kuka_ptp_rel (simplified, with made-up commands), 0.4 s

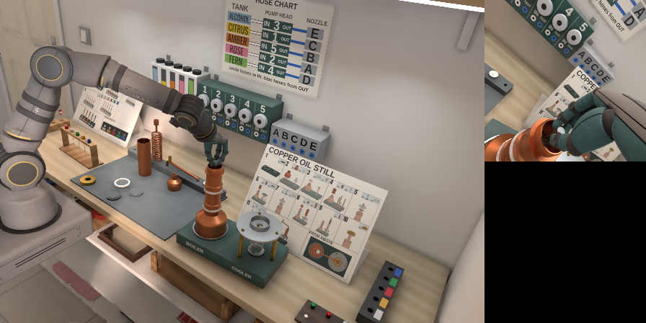R joints 17 20 -33 95 49 46 -64, 460 -293 1057, 1 1 -100, 99 -17 1, 6, tips 13 29 104, 20 46 106, 5 48 105. Torso joints 572. Base. Camera -276 -867 1590, 73 48 -49, 59 -81 9

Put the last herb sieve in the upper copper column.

GRIP(12.0)
SET_thumb({thumb_x 0.3, thumb_y -6.8, thumb_z 0.9})
SET_index({index_x 0.4, index_y 5.3, index_z 0.4})
SET_middle({middle_x 0.1, middle_y 6.0, middle_z 0.9})
